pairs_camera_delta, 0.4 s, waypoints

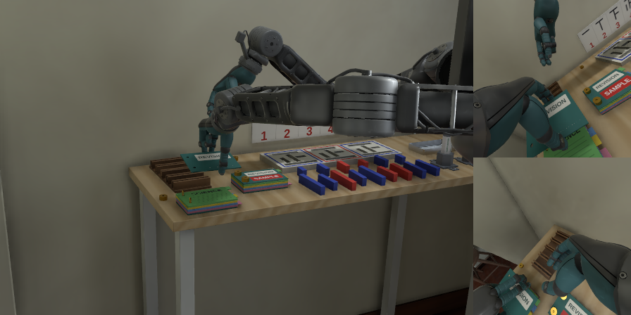R -39 -109 1516, -15 89 -42, -69 21 69, 33, tips 15 23 125, 24 70 126, 7 71 125, -10 40 66. L -52 3 1419, -14 86 49, 37 51 -78, 80, tips 15 0 125, 24 -95 126, 6 -95 125, -10 -42 56. Base. Camera 541, 2 -95 -30

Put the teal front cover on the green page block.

R: position x=+6 y=+8 z=+36 rotation rx=+10.3 ry=-14.1 rz=+0.1 grip=+1 thumb thumb_x=+0 thumb_y=+0 thumb_z=+0 index index_x=+0 index_y=+0 index_z=+0 middle middle_x=+0 middle_y=+0 middle_z=+0 ring ring_x=+0 ring_y=+0 ring_z=+0 | L: position x=+15 y=+35 z=+13 rotation rx=-9.5 ry=+0.3 rz=-6.6 grip=-15 thumb thumb_x=+1 thumb_y=-15 thumb_z=+1 index index_x=-1 index_y=+8 index_z=+1 middle middle_x=+0 middle_y=+7 middle_z=+0 ring ring_x=+0 ring_y=+0 ring_z=+1 | base forward=+0 left=+0 turn_left=+0.0
